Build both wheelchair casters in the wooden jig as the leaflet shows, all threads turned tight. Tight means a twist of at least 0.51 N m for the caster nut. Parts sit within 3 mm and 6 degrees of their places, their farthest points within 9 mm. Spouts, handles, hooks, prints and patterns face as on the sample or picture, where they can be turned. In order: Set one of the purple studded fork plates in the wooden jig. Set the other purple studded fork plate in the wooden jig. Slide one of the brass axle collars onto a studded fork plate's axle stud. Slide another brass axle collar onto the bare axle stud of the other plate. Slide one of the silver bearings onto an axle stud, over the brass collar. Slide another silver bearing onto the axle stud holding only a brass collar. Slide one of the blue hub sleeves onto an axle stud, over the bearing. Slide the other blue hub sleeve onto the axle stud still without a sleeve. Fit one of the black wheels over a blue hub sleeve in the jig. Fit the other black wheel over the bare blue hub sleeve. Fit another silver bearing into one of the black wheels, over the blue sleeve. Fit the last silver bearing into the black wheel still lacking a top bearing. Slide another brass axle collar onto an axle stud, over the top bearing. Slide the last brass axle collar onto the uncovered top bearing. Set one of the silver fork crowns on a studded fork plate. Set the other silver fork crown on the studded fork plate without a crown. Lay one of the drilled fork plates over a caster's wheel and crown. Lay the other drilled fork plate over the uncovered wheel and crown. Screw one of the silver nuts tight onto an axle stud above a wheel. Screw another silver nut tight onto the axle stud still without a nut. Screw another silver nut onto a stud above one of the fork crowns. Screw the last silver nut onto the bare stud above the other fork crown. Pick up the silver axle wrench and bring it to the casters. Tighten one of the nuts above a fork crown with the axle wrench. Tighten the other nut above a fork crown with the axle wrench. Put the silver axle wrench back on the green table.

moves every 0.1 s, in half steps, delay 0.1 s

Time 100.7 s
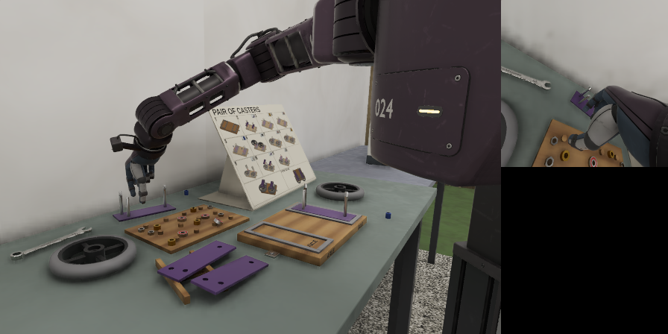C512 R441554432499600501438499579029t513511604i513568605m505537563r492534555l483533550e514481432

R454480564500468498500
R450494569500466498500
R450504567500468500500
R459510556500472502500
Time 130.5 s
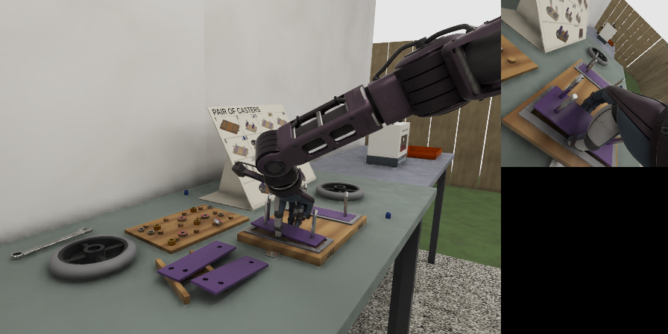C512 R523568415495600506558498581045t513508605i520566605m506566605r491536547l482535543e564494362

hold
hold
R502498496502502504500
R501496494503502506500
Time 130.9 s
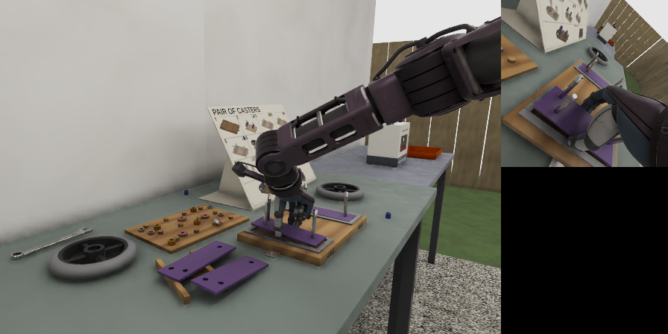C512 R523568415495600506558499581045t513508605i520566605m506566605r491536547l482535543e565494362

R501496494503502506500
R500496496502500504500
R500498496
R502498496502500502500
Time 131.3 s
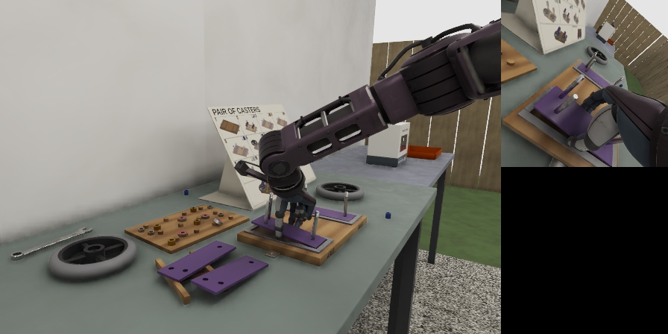C512 R523568415491599508559499581045t513508605i520566605m505566605r491536547l482535543e567493363

hold
hold
hold
R500500498t501513499i500494500m499493499
Rt500501500i500500501m500499500
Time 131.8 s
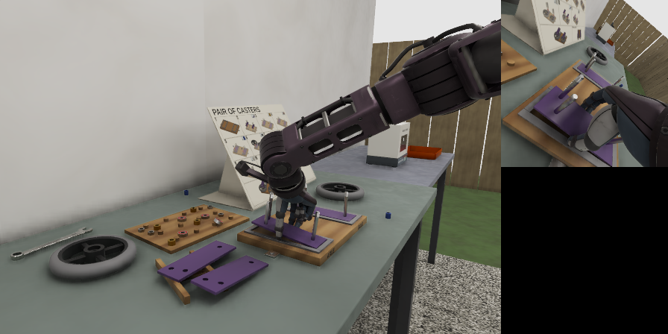C512 R524568415491599508559499581045t513508605i520566605m506566605r491536547l482535543e567493363

Rt500498500i500502500m500502500
Rt500497500i500504500m500505500
Rt500495499i500509499m500509500r500500501l500500501
Rt500495500i500507500m500510501r500499505l500499503
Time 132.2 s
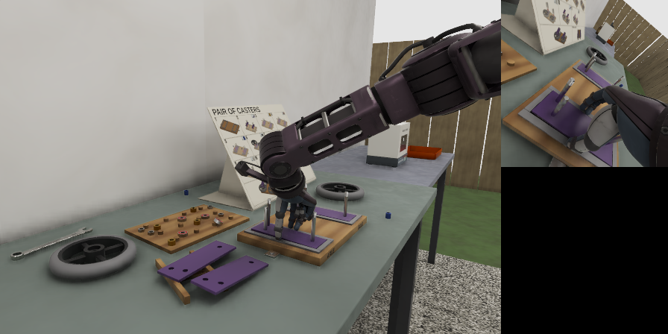C512 R524568415491599508559499581049t513506605i520568606m506567605r491536547l482535543e567494363

Rt500498500m500509501r500499504
Ri500501500m500507501l501499504
Rt500502500m500502500r500498503l501499503
Rm500498500l501499503
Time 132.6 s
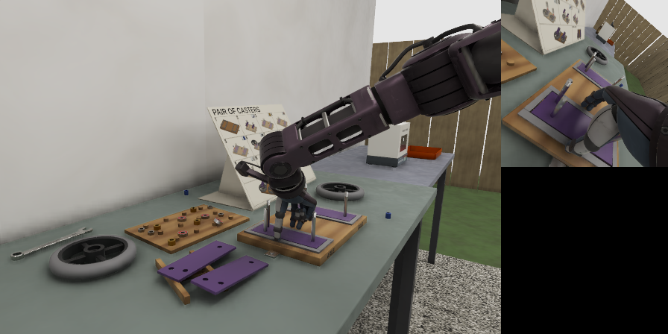C512 R524568415491599508559499581062t513502604i520575606m506578606r491535551l482534546e567494363

R500498496m500497500r500499503
Rm500497500
Rl500500501
Rr500501501
hold
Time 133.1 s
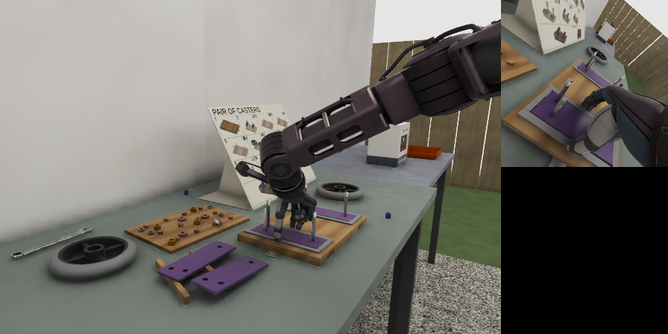C512 R524568415491599508559499581059t513503604i520575606m506576605r491533555l482533550e567494363

Ri500501500m499500500
hold
R500498498
hold
R500496498
R500492498m501500500
R500488498
R500486496
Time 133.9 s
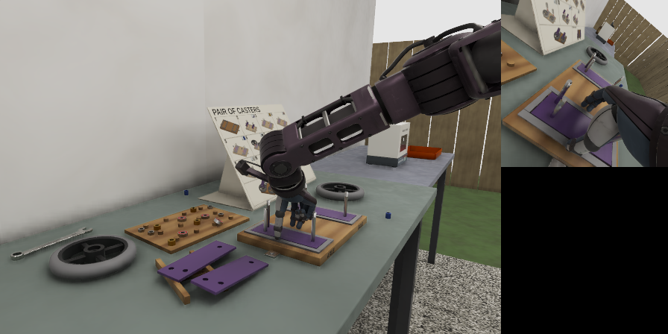C512 R524567415491599508559499581060t513503604i520576606m505576605r491534555l482533550e568493363

R500488496
R500492498
hold
hold
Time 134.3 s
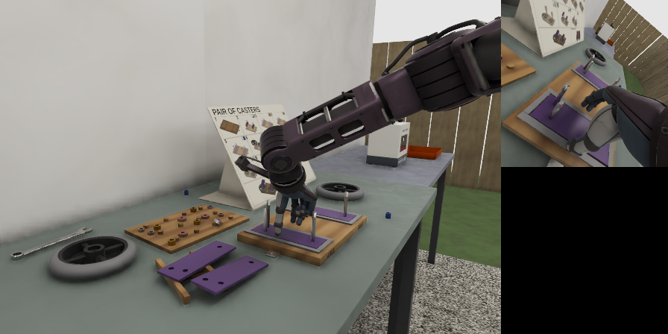C512 R524565415491599508559499581060t513503604i520576606m506576605r491534555l482533550e568492363

hold
R500492496
R500486496
R500474498e500474504
R500462498e501462506
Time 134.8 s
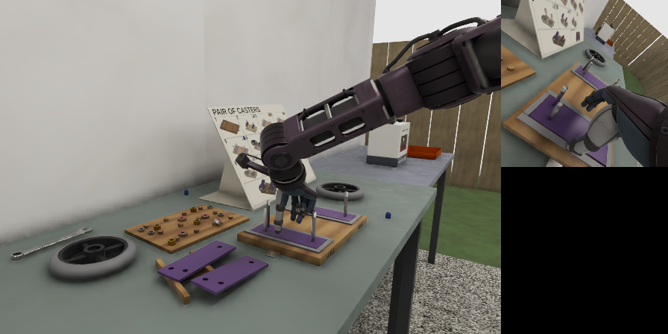C512 R524564415491599508559499581060t513503604i520576606m506576605r491534555l482533550e569491364

R500452496e507458505
R500448496e507460505
R500446498e506456503
R500448498e504462504
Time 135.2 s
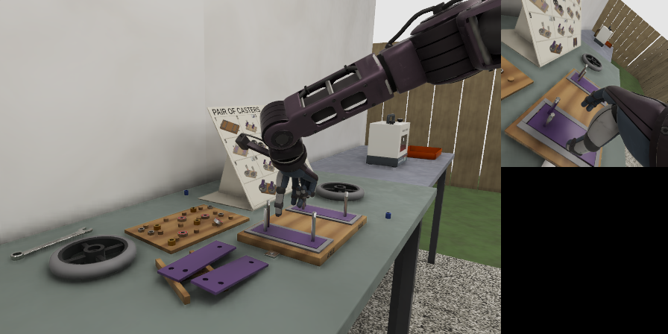C512 R524554415491599508559499581060t513503604i520576606m506576605r491534555l482533550e569483365

R500454498
R500464496
R500478498e498474498
R500492498
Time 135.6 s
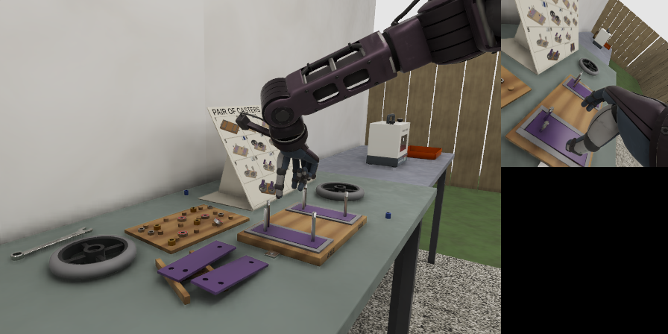C512 R524546415490599508559499581060t513503604i520576606m506576605r491534555l482533550e571477365

hold
hold
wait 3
Rt500498500i499502500m499496499
Rt500494500i497507500m499481492
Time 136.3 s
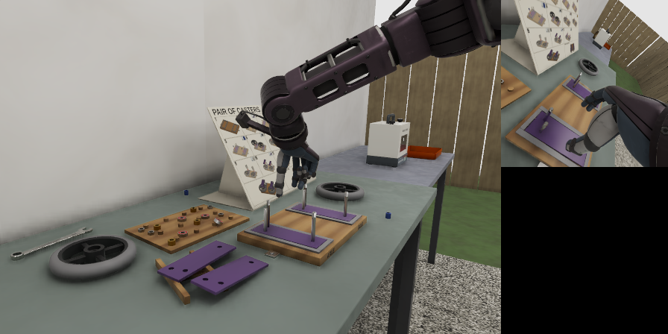C512 R524546415491599508559499581060t513503604i520576606m506576605r491534555l482533550e570474365

Rt500490500i494511499m499468477
Rt500488499i494511498m500467466
Ri498506499m499480468
Ri498503499m500492482
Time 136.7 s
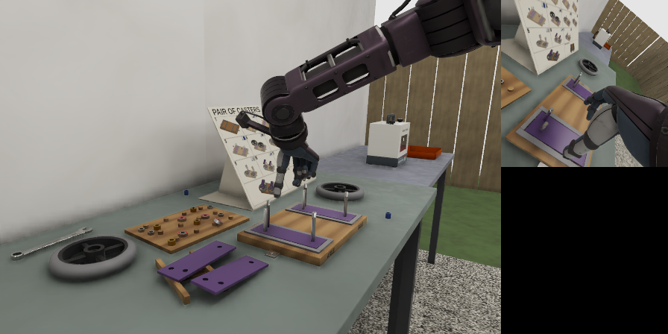C512 R524546415491599508559499581059t512494604i516586605m505545585r491534555l482533550e570474365

Ri498501500m501498493
Rm501499495
hold
Rm500500497 B504496500
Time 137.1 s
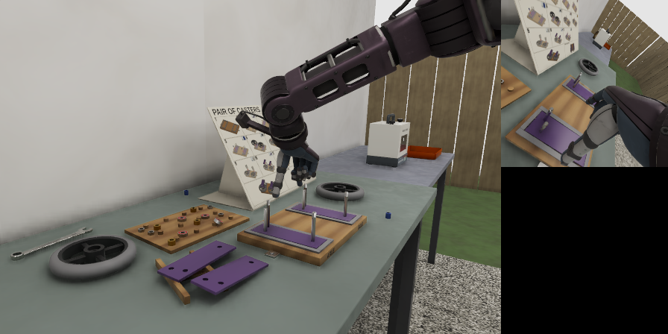C512 R524546415491599508559499581060t512490603i513588604m505537565r491534555l482533550e570474365

B510488501
B518480501
B525472501
B531465502
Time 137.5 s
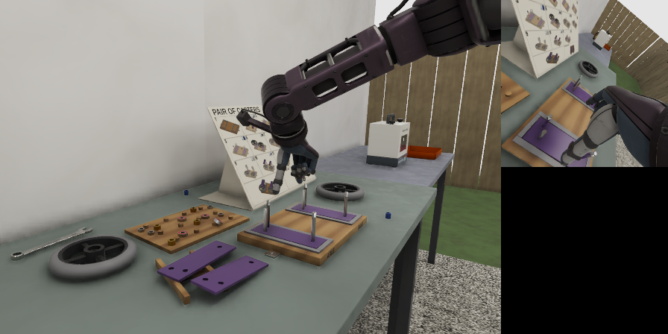C512 R524545420491599509559498581059t512490603i513587604m505536562r491534555l482533550e571474371

B535460502
B539456502
B542453502
B543451503
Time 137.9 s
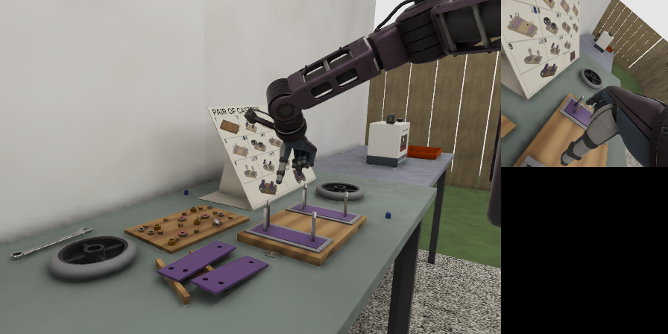C512 R528545447491599508558499581059t512490603i513587604m505537562r491534555l482533550e575474401

B543451503
B542453502
B540456502
B536459502
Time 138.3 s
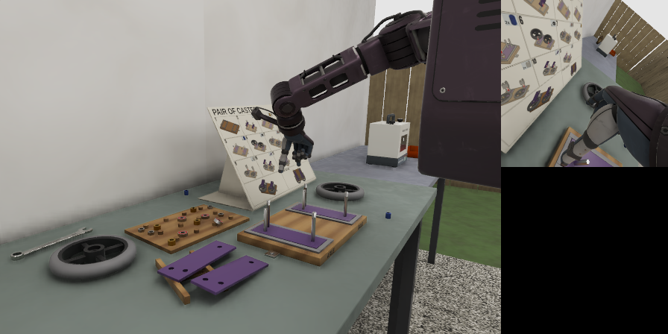C512 R531546472490599508558499582059t512490603i513587604m505537562r491534555l482533550e578474422

B531464502
B526471502
B519479501
B512486501
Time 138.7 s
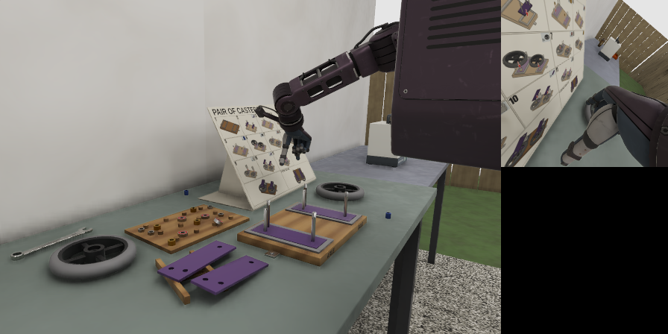C512 R533546493490599508557499582059t512490603i513587604m505537562r491534555l482533550e581474443

hold
hold
hold
hold
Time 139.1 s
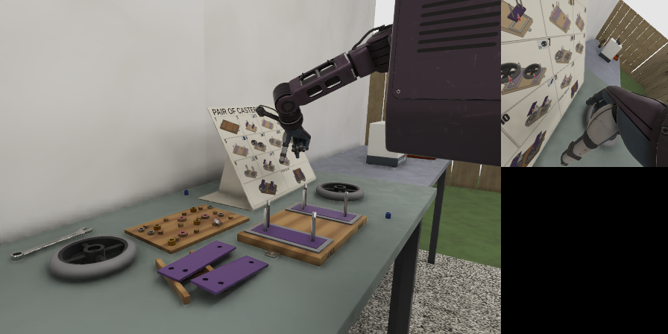C512 R534545497490599508557499582059t512490603i513587604m505537562r491534555l482533550e581474448

hold
hold
hold
hold
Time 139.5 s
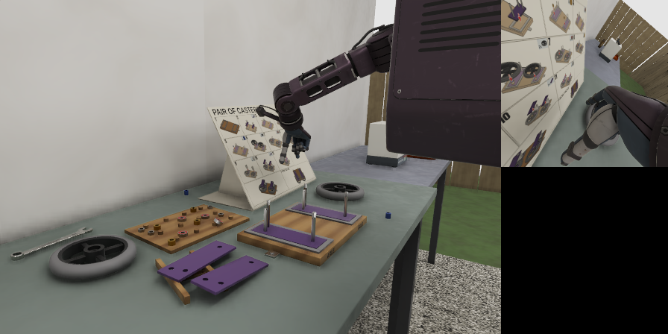C512 R534546497490599508557499582059t512490603i513587604m505537562r491534555l482533550e581474448

hold
hold
R495496484500492500500t500504501i500496501
R489492469500480500500t500509500i499489496
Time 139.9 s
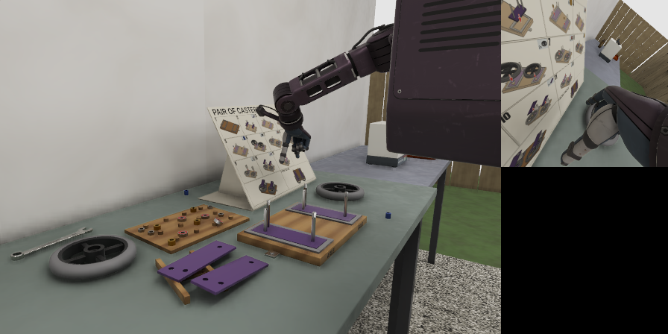C512 R534546497490599508557499582059t512490603i513587604m505537562r491534555l482533550e582474448

R481486443500466498500t500512495i500488491
R475482424500452498500t500513489i500491489
R468480413498442496500t500512487i501492489
R466482409498440496500t501512491i501490494e520472498
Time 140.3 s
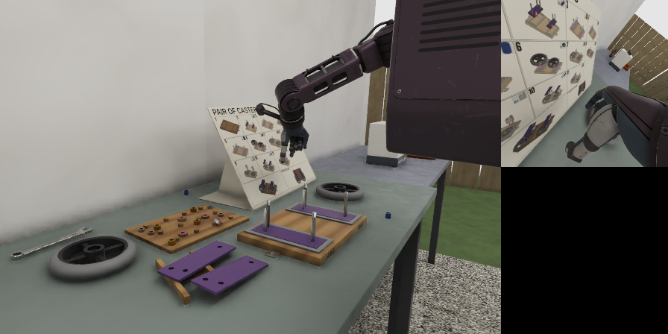C512 R530543487490599506537498593039t513503600i513573598m505537562r491534555l482533550e586471448

R462488409498438496500t501511495i501489496
R460492413500438498500t501510498i501491499
R460494415500438498500t500504499
R458496417500438496500i500497500
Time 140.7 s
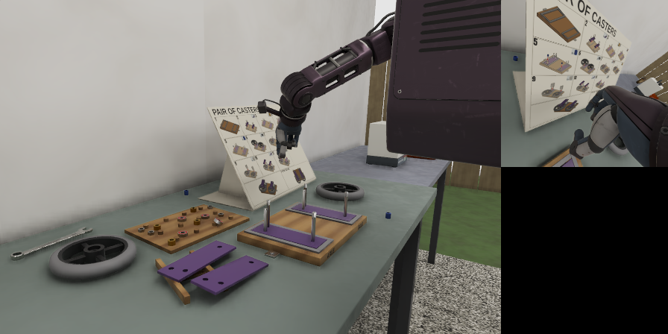C512 R521541467491600501488498599018t514517590i514560591m505537562r491534555l482533550e589467448

R457500422500438496500i500498500e494506501
R451500426500438498500t500501500i500499500e490510501
R446500439500438498500e484502499
R441498451502440498500t501503500i501496499m500500499e472494497
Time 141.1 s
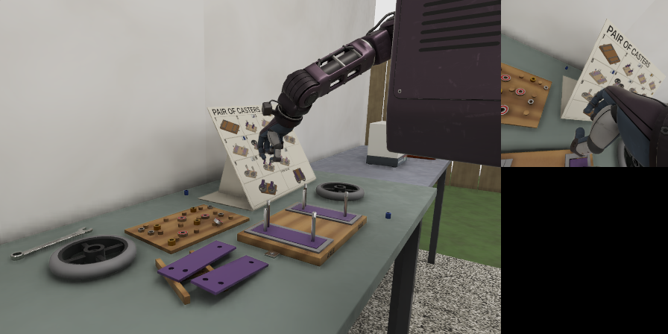C512 R513541453494600498451499587017t514518590i514558592m505537562r491534555l482533550e587467448

R436498462502440498500i500499500m501500500
R433500468502440498500t500504499i500496499m500500499
R431506472502438498500t500501500i500502500m500500501
R431514474502438500500
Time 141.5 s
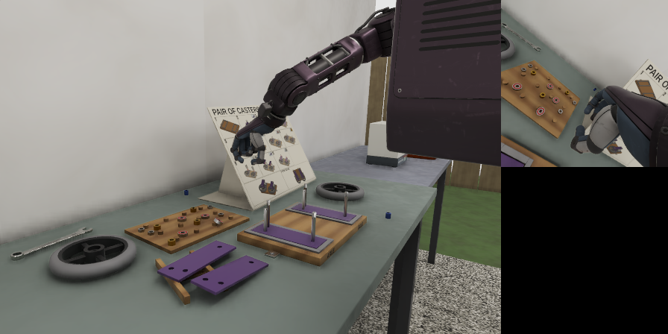C512 R499541443498600497416500554012t514521590i515555591m505537562r491534555l482533550e577466446

R430534476502440500500e441524487
R430556478504442500500e439556487
R432572484504444500500e442582485
R434580486504446500500e446598479
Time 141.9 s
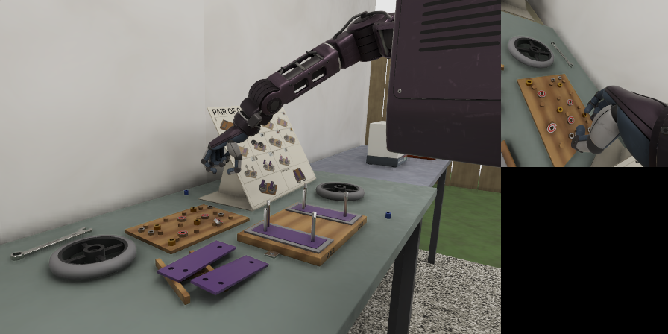C512 R484549439500600498401500514013t514521590i515558591m505536563r491534555l482533550e564475443

R443574487502452502500e447596473
R453562488502460502500e461592469
R473538492502476502500
hold
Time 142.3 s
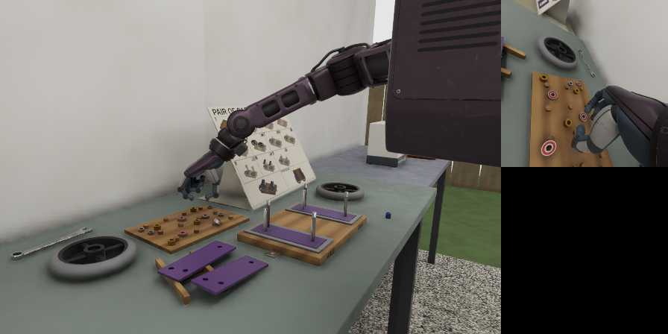C512 R474562438500600499401500485013t514521590i515558591m505536563r491534555l482533550e557490439

R500500498
hold
hold
hold
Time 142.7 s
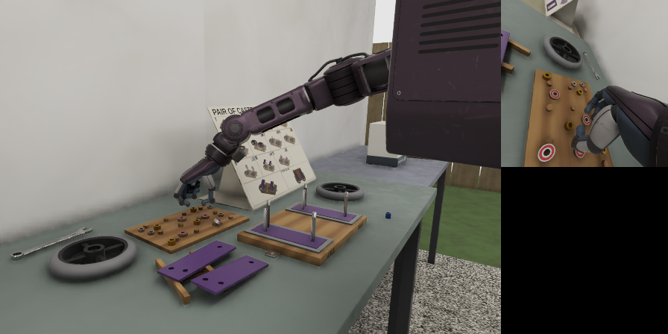C512 R473564437500600500402500481013t514521590i515558591m505536563r491534555l482533550e556493438

hold
R502500498
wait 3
R500506496
R500512496
R497522494500500498500
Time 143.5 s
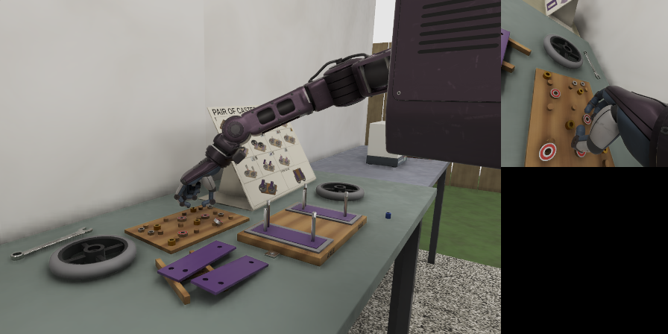C512 R473565437500600500402500481013t514521590i515558591m505536563r491534555l482533550e556494438

R497530494
R499536494
R500534496
R500526498
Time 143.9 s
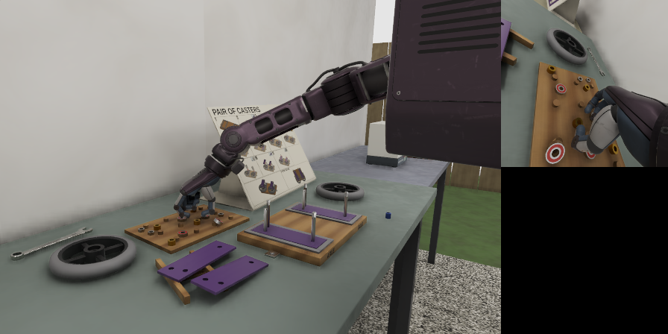C512 R473572437501600500402501481013t514521590i515558591m505536563r491534555l482533550e554498436

R500516498
R500508498
hold
hold
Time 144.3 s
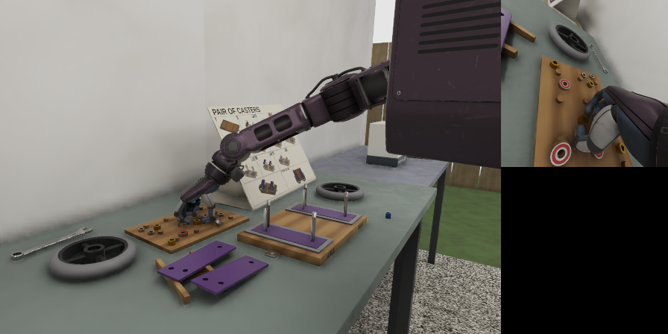C512 R473575437500600500402500481013t514521590i515558591m505536563r491534555l482533550e554502434

Ri499500501
hold
Rt500505500i500496500
Ri500495500
Ri501495500
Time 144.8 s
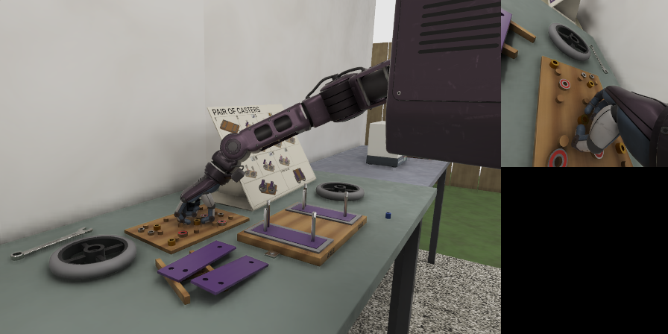C512 R473575437500600500402500481011t514523590i514556591m505536563r491534555l482533550e554502434

Ri500495500
Rt500501500i500495500
Rt500497500i500495500
Rt500499500i500499500
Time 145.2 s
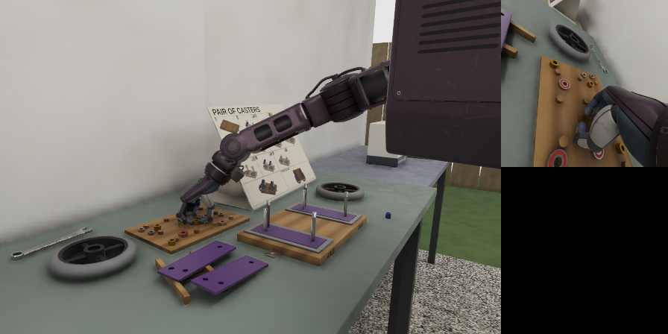C512 R473575437500600500402500481005t514526591i515551592m505536563r491534555l482533550e554502434

Rt501502498i501498498m500500498r500500499l500500499
Rt501505498m500500497r500500497l501500498
Rt501506498i501497498
Rt500504499i500497499m500500497l501500498
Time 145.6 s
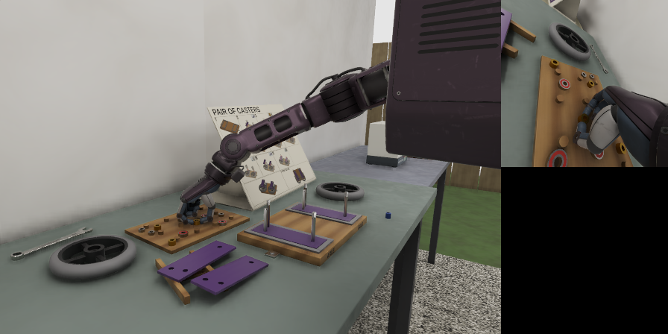C512 R473575437501600500402500481005t515526589i516550591m505537561r491534553l482533549e554502434

Rm500500497r500500498l501500498
Ri500496499r500500498
Rm500500497r500500498l500500498
R500496498r500500498
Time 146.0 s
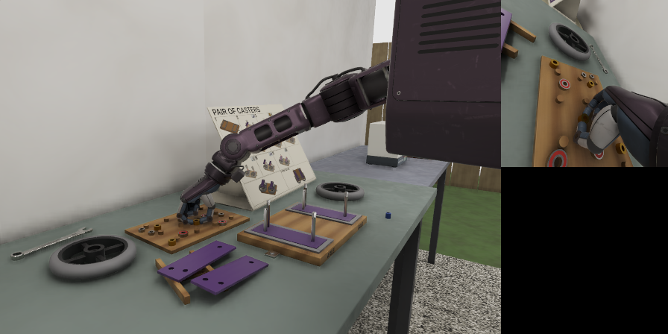C512 R473575437500600500402500481004t514526590i515550591m505537557r492534551l483533547e554502434

R500492498
R502484498m500501498r500501499l500501499
R504476498
R514464497e514462519
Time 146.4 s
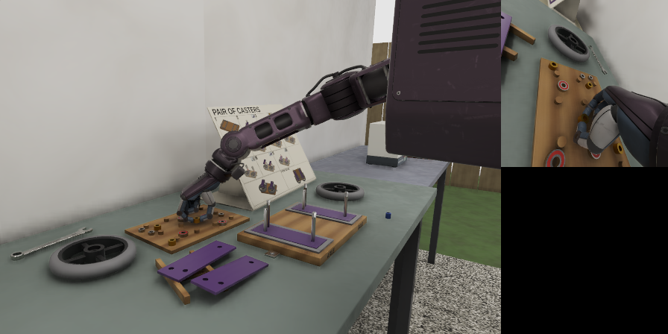C512 R473573437500600500402500481004t514526590i515550591m505537555r492534549l482533545e554501435

R526452496500502500500
R546438494500504500500i501496498r500501499l500501499
R561430490500504500500
R571426490500504500500
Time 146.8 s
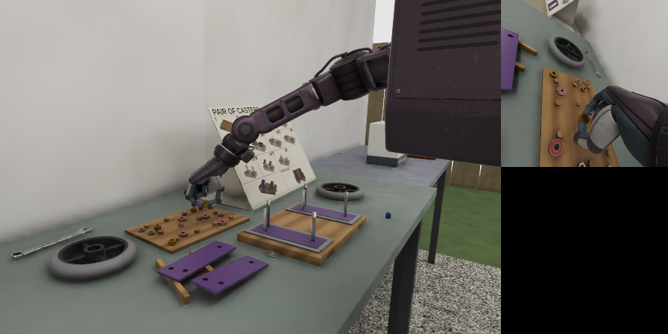C512 R480562436500600500401500483004t514526590i515549591m505538554r492535549l482534544e560490441

R575426489
R580434491500504498500e576430521
R585446490500504498500e578442515
R594466492498504498500
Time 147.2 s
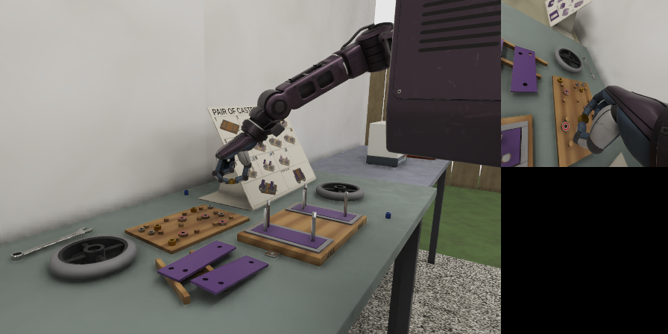C512 R496548435500600501401500486004t514526590i516549591m505538554r492535548l482535544e574474447

R600484493498504498500
R604496497500504498500e613512506
R606498498
R607500504e617522487
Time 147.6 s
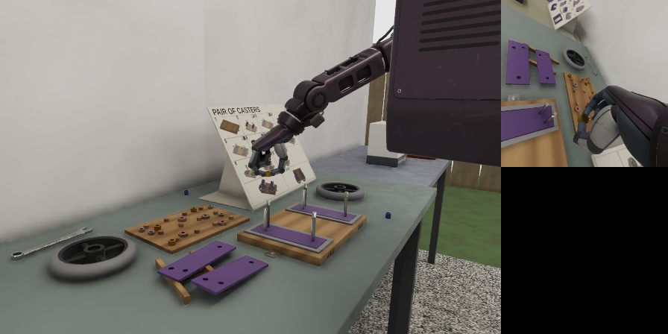C512 R516545434500600500401500488004t514526590i516549591m505538554r492535548l482535544e595471449

R603500511500498500500e616520477
R602504517e612522468
R602508519500496498500e609524462
R598514521500494498500
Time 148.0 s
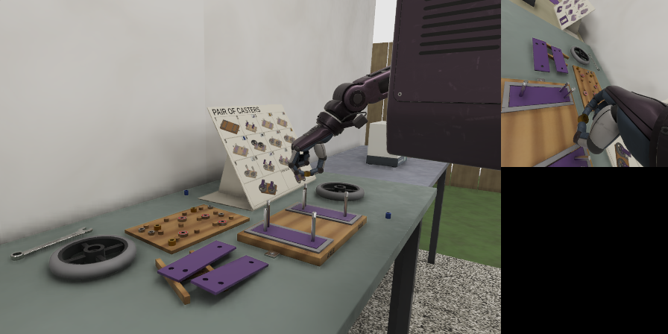C512 R538546437500600500401500488004t514526590i516549591m505538554r492535548l482535544e619475444

R596518523500494498500
R582520521
R566516516500496500500
R537510509
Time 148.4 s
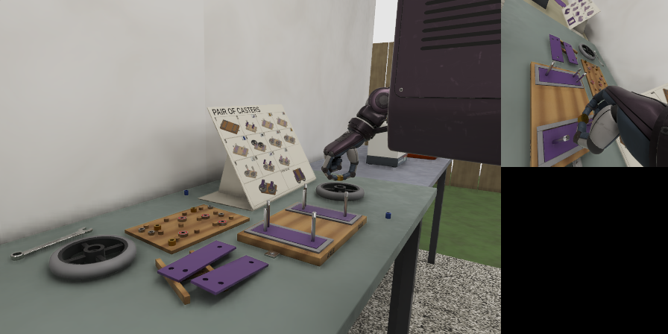C512 R557549442500600500401500484004t514526590i516549591m505538554r492535548l482535544e637479435

R512504503
hold
hold
hold
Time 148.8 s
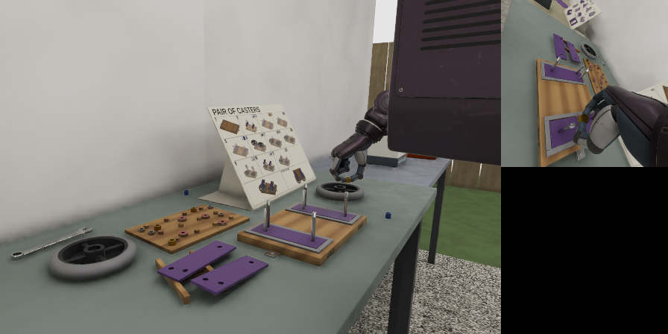C512 R560550442500600500401500483004t514526590i516549591m505538554r492535548l482535544e641480432

hold
hold
R496500500
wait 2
R500498498
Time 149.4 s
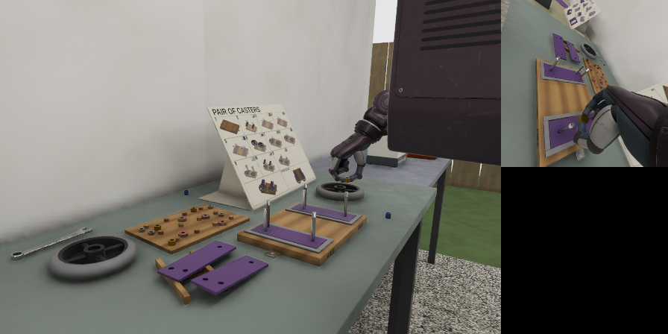C512 R560550443500600500401500483004t514526590i516549591m505538554r492535548l482535544e640480433

hold
R500500498
R498506498
R498512496502500502500
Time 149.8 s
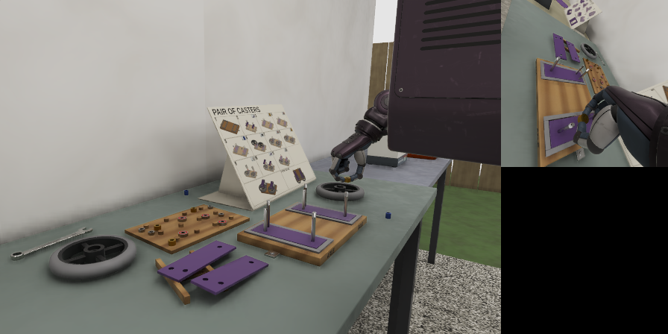C512 R560550443500600500401500483004t514526590i516549591m505538554r492535548l482535544e641480433

R500518496504500504500
R502520498
R500518498502500502500
R498516498502500502500
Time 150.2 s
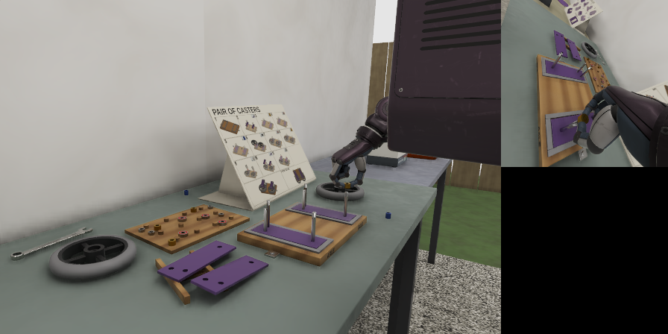C512 R560554443498600502401498483004t514526590i516549591m505538554r492535548l482535544e640481433

R498514498
R500510498
R500506498
hold
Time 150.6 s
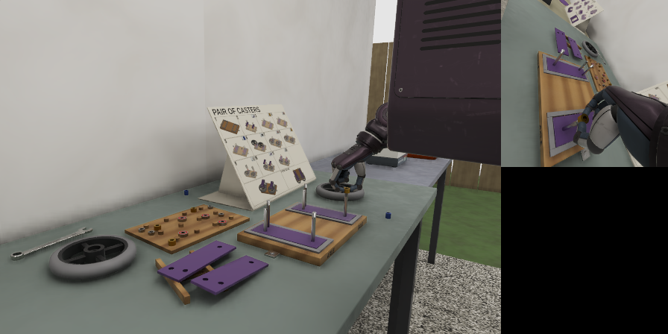C512 R560557443497600502401498483005t514526590i516549591m505538554r492535548l482535544e640481433

R498500498
R498500498
Rt501503500
hold
hold
